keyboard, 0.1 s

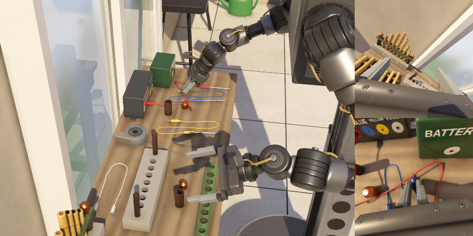R 39 1205 1731, -54 84 -2, -4 0 100, 13. L 40 868 871, -93 34 12, -1 -35 93, 110. Base. Camera 1221, 0 62 79, 100 0 0

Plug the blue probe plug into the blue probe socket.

R> x13
